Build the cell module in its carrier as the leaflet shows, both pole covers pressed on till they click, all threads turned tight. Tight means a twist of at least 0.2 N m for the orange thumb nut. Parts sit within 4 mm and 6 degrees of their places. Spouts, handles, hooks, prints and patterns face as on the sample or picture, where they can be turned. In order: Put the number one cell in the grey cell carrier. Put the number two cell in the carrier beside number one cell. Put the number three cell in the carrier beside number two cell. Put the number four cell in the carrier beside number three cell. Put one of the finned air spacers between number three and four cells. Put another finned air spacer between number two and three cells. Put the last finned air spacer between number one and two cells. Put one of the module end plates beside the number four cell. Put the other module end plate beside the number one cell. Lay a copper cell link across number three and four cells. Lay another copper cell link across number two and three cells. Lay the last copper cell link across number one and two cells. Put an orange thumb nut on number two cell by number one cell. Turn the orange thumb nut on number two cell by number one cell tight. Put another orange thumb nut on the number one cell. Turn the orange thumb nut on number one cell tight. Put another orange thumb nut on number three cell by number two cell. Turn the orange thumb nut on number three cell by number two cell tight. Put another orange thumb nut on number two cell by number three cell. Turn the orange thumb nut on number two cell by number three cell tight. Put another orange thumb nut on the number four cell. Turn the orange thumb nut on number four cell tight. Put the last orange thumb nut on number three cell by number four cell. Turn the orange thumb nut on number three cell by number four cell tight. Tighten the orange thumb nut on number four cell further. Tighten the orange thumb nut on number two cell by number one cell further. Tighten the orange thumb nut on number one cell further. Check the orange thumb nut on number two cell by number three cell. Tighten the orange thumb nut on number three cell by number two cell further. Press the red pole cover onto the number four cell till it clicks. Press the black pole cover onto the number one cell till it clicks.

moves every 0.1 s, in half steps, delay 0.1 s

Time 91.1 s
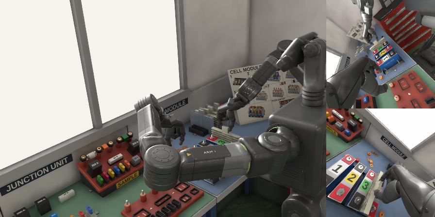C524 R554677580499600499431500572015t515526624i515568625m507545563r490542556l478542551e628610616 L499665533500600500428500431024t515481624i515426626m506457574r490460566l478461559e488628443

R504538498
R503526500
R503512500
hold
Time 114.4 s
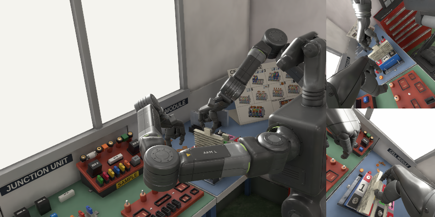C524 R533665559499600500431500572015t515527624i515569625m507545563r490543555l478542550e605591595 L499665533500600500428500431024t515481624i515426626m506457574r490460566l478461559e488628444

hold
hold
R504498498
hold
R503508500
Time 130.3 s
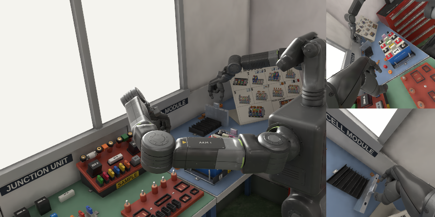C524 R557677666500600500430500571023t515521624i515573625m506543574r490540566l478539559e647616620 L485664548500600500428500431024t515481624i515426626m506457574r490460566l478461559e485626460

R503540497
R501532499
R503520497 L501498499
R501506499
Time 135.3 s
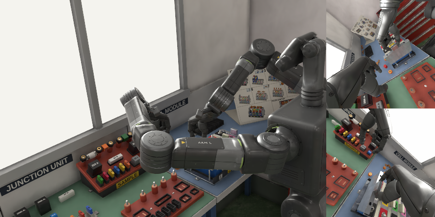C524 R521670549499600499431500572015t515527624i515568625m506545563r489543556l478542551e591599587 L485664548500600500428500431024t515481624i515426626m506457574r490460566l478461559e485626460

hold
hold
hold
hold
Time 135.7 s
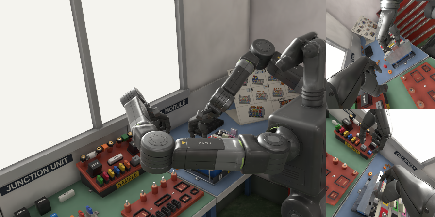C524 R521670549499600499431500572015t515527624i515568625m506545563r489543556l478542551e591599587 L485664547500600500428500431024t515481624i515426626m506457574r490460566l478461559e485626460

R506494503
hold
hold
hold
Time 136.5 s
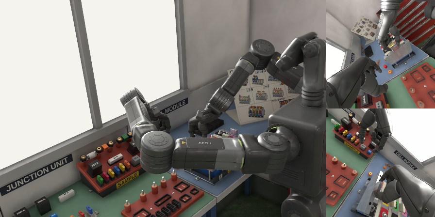C524 R521671549500600499432501573015t515527624i515568625m506545563r489543556l478542551e590601588 L485664547500600500428500431024t515481624i515426626m506457574r490460566l478461559e485626460

R503502500e494514503
Re497506500
hold
hold
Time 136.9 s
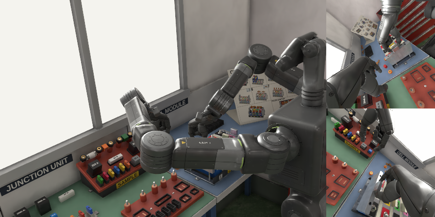C524 R521673549500600499432501573015t515527624i515568625m506545563r489543556l478542551e589604589 L485664548500600500428500431024t515481624i515426626m506457574r490460566l478461559e485626460

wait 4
R504494498
hold
hold
hold
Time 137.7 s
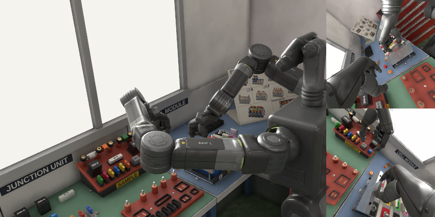C524 R521673548500600499432501573015t515527624i515568625m506545563r489543556l478542551e589604589 L485664547500600500428500431024t515481624i515426626m506457574r490460566l478461559e485626460

R504512501e495522509
R504528501499500501500e488546513
R506542503e487560518
R504540501e488562516
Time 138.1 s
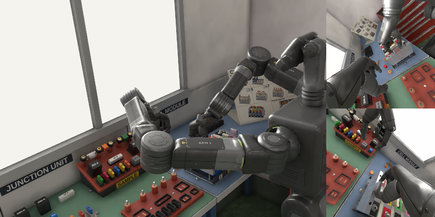C524 R522676548500600498432501573015t515527624i515568625m506545563r489543556l478542551e588609591 L485664547500600500428500431024t515481624i515426626m506457574r490460566l478461559e485626460

R504534501499500501500e491556513
R504522498e496540510
R504510501e497518503
R503498500
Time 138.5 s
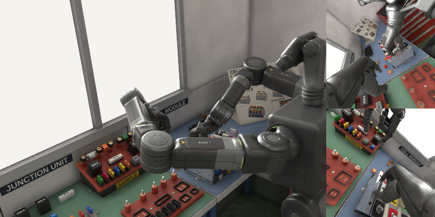C524 R522684549499600497432502573015t515527624i515568625m506545563r489543556l478542551e587620594 L485664548500600500428500431024t515481624i515426626m506457574r490460566l478461559e485626460

hold
R503496500
hold
R503500500t501510498i501491498
Rt499500500i500499500
Rt500499500i500501500
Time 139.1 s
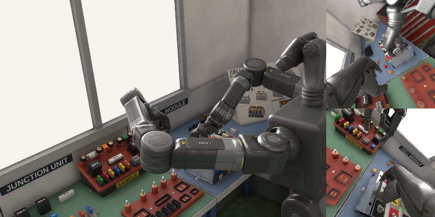C524 R522684549499600497432501573016t514526625i515568625m506545563r489543556l478542551e587620594 L485664547500600500428500431024t515481624i515426626m506457574r490460566l478461559e485626460

Rt500499500i500502500
Rt500498500i500502500
Rt500498500i500502500
Rt500496500i500503500
Ri500501500m500499503r500499502l500499502
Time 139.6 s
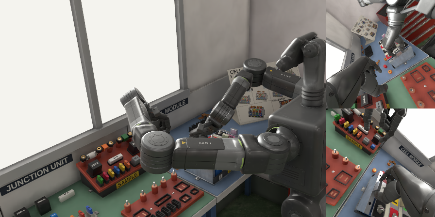C524 R522685549499600497432501573020t514523625i515571625m506545563r489543556l478542551e587620594 L485664547500600500428500431024t515481624i515426626m506457574r490460566l478461559e485626460

Ri500501500m500499506r500499504l501498503
Rm500500507l501497504
Rm500500506r500499506l501499505
Rm500500505
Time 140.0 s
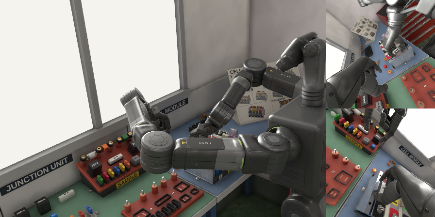C524 R522685549499600497432501573023t514520625i515573625m506544568r490542559l478539554e587620594 L485664547500600500428500431024t515481624i515426626m506457574r490460566l478461559e485626460

Rt501500500m500500502r500499505l500501503
Rm500500502r500500502l500500502
Rm500500502r500500502
R503492500
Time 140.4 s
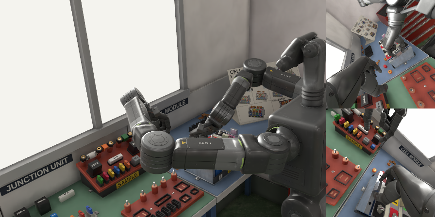C524 R522685549499600497432501573023t515520625i515573625m506544572r490540565l478540559e587620594 L485664547500600500428500431024t515481624i515426626m506457574r490460566l478461559e485626460

R504470501e503498503
R506444505499502501500e512488508
R508422524497508503500
R511416548497516506500
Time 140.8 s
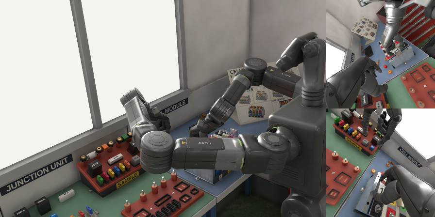C524 R522679549499600497432502573023t515520625i515573625m506544574r490540566l478539559e588619595 L485664547500600500428500431024t515481624i515426626m506457574r490460566l478461559e485626460

R514442577495526509500
R516482598492532512500
R517516610491536513500
R516530614492538515500e555526550
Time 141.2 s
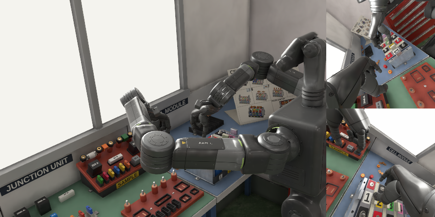C524 R524668562493600494444501583023t515520625i515573625m506544574r490540566l478539559e596616602 L485664547500600500428500431024t515481624i515426626m506457574r490460566l478461559e485626460

R516536611494538513500e552524541
R516534608496536513500e547534537
R517534610496536513500e544548534
R519536611498538514500e548544533
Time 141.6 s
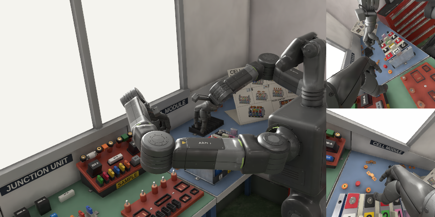C524 R526675585482598493467501594023t515520625i515573625m506544574r490540566l478539559e607622611 L485664548500600500428500431024t515481624i515426626m506457574r490460566l478461559e485626460

R519534611498538514500
R518532608499538516500
R517530610501538514500
R517530610501538514500
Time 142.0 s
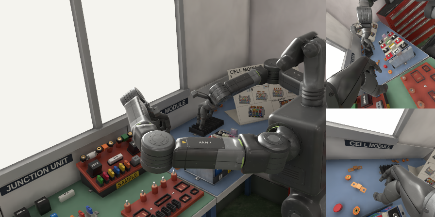C524 R529682607471596497493501600023t515520625i515573625m506544574r490540566l478539559e616630617 L485664548500600500428500431024t515481624i515426626m506457574r490460566l478461559e485626460

R519528611502536513500e528522511
R521524611504538514500e520518507
R521522608504538514500e514518505
R521522608505538512500e509520502
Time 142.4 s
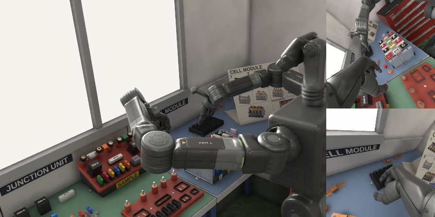C524 R532688630463593506518501598023t515520625i515573625m506544574r490540566l478539559e622635619 L485664548500600500428500431024t515481624i515426626m506457574r490460566l478461559e485626460

R523522606505538512500e504522501
R524518608506538511500e496520499
R522516601506536511500e490518496
R523516594508534510500
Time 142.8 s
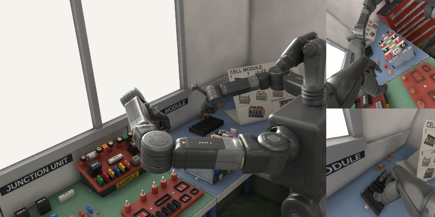C524 R536693652458589519543501590023t515520625i515573625m506544574r490540566l478539559e623639619 L485664548500600500428500431024t515481624i515426626m506457574r490460566l478461559e485626460

R521514584506530508500
R521512575506528508500
R519512568507526507500
R519512560506524505500
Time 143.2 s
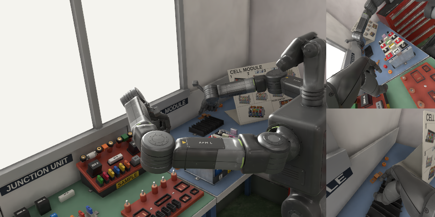C524 R540696671459585532562501578023t515520625i515573625m506544574r490540566l478539559e620643618 L485664548500600500428500431024t515481624i515426626m506457574r490460566l478461559e485626460

R517512553504520504500
R515510549504518504500
R512514543504516504500
R509514535503512503500
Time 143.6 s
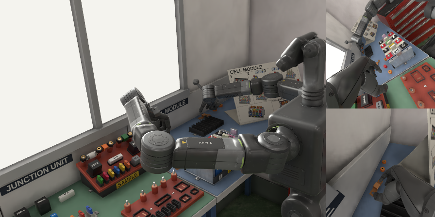C524 R543699683462583541573500568023t515520625i515573625m506544574r490540566l478539559e614646616 L485664548500600500428500431024t515481624i515426626m506457574r490460566l478461559e485626460

R507508522501508501500
hold
hold
hold
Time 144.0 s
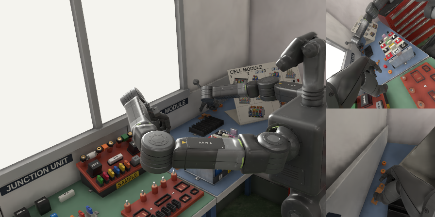C524 R544701688463582544577500564023t515520625i515573625m506544574r490540566l478539559e610648613 L485664548500600500428500431024t515481624i515426626m506457574r490460566l478461559e485626460

hold
R501510499t500503500i500498500
R501522499t500509499i501492499m500500499r500500499l501500499
R500532497t500503500i500497500m499500500r501500500l501500500
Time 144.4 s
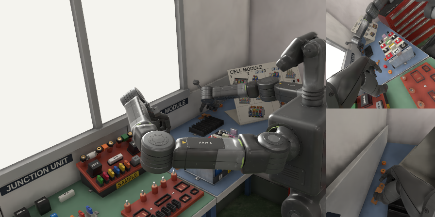C524 R544702688463582544577500564021t515522625i515572625m506544574r490540566l478539559e610649613 L485664547500600500428500431024t515481624i515426626m506457574r490460566l478461559e485626460

R501530499t500499500i500501500e487512491
R503526497m500500501l500500501
R503520497r499500500
R504512498
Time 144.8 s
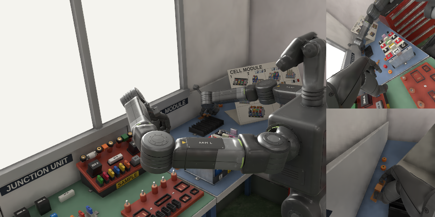C524 R543708688463582544577500564019t515523625i515571625m506544574r491540566l479539559e608651612 L485664548500600500428500431024t515481624i515426626m506457574r490460566l478461559e485626460

R503504500
hold
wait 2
Rt500506500i500495500
Ri500490500
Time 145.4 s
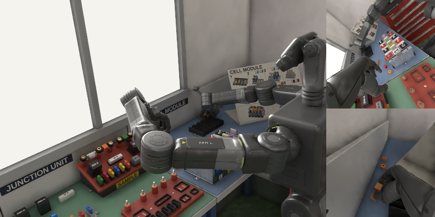C524 R543710688463582544577500564020t515523625i515572625m506544574r490540566l479539560e608652611 L485664548500600500428500431024t515481624i515426626m506457574r490460566l478461559e485626460

Rt500505500i500490500
Rt500505500i500495500
Rt500500499i500499500
Rt500505498i501495498m500500499l500500499
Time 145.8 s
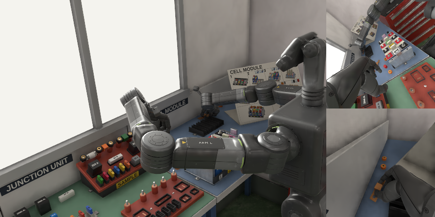C524 R543710688463582544577500564010t515528625i515563626m506544574r490540566l479539560e608652611 L485664548500600500428500431024t515481624i515426626m506457574r490460566l478461559e485626460

Rt501509497i502490497m500500497r500500497l500500497
Rt501513497i502488496l501500497
Rm500500497r500500497
Rm500500497r500500497l501501498
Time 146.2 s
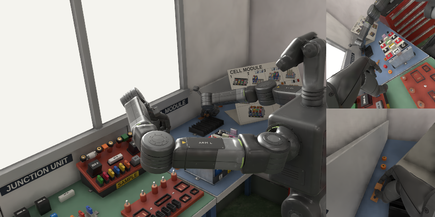C524 R543710688463582544577500564008t515529624i516562625m506544572r490540564l479539557e608652611 L485664548500600500428500431024t515481624i515426626m506457574r490460566l478461559e485626460

Rm500500497l501501498
Rm500500497r500500497l500500498
Rm500500497r500501497l500500498
R504494498
R501480496500494500500t502511497m500500497r500501497l500501498
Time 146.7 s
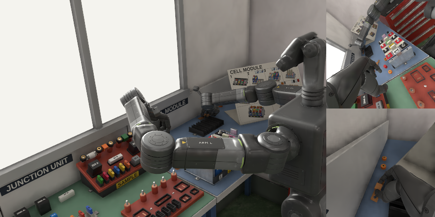C524 R543710688463582544577500564008t515530624i516562625m507544567r490541559l479540554e608652611 L485664548500600500428500431024t515481624i515426626m506457574r490460566l478461559e485626460

R501466490501486501500
R498458482501476501500m500500497r500501498l500501498
R497462476500466500500
R493462472500460500500
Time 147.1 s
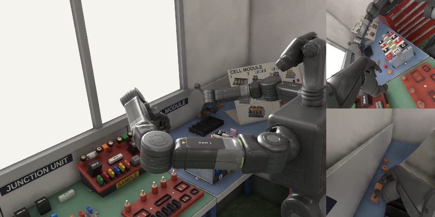C524 R543704685458581540569500572008t515530624i516562625m507544564r490542557l478541552e614649615 L485664548500600500428500431024t515481624i515426626m506457574r490460566l478461559e485626460

R494468471500460500500m500501499r500501499e558474522
R493470469500458500500
R494472468500458500500
R495474466499460501500
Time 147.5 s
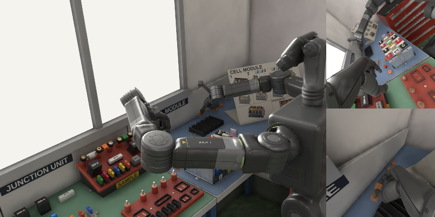C524 R541698679449582527546499589009t515530624i516562625m507545563r490543556l478541551e626644620 L485664548500600500428500431024t515481624i515426626m506457574r490460566l478461559e485626460

R495474466499460501500
R495476466500460500500
R495476466500458500500e540484506
R494478465499458501500e536484505
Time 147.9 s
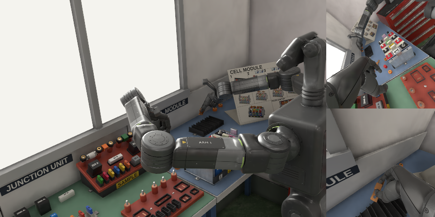C524 R539693672444582512520500598009t515530624i516562625m507545562r490543556l478541551e636642622 L485664548500600500428500431024t515481624i515426626m506457574r490460566l478461559e485626460

R495478463499458501500e534486504
R497480462500460500500e527488503
R498480463501460501500
R497482462499460501500
